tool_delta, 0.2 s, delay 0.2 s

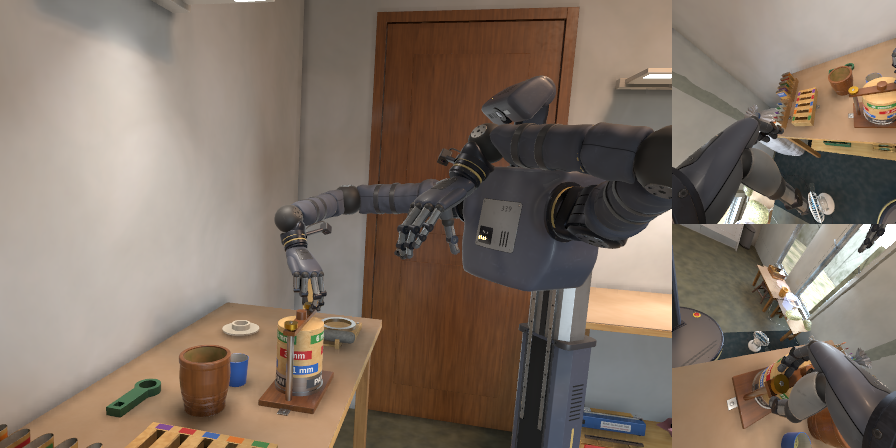R -48 338 1133, 1 100 0, 50 0 -86, 38, tips 15 20 124, 23 73 125, 6 73 125, -10 40 66, -22 39 59. L 174 145 853, 0 100 0, 91 0 42, 96, tips 15 12 123, 21 -106 124, 4 -106 125, -13 -107 122, -28 -104 102. Base. Camera 528, 1 12 99, 100 -4 0

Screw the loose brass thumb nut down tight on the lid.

R500500500501500411501t500500501i500500500m500500500r500500500l500500500 L500500500 B500500500
